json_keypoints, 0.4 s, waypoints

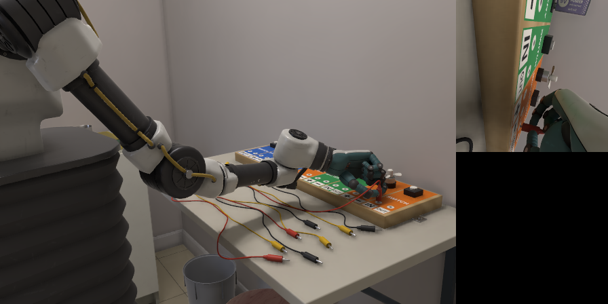R 612 -390 908, -1 -88 -48, 100 -3 3, 0, tips 16 36 105, 20 57 108, 7 45 63, -10 43 56, -22 42 51. Base. Camera -172 -803 1261, 62 74 -28, 75 -65 -5
{"arm": {"points": [612.3, -284.0, 965.6, 601.5, -389.3, 908.1, 621.5, -389.8, 908.8], "thumb": [16.0, 36.1, 105.4], "index": [19.6, 57.0, 107.9], "middle": [6.6, 44.6, 62.8], "ring": [-10.0, 43.3, 56.1], "little": [-22.1, 42.0, 51.0]}, "base": [0.0, 0.0, 0.000]}

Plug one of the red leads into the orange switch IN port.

{"arm": {"points": [610.9, -283.7, 950.8, 599.5, -389.1, 893.7, 619.5, -389.6, 894.2], "thumb": [19.6, 55.1, 94.4], "index": [22.6, 38.0, 94.9], "middle": [6.6, 44.6, 62.7], "ring": [-10.1, 43.5, 55.9], "little": [-21.5, 41.8, 51.7]}}
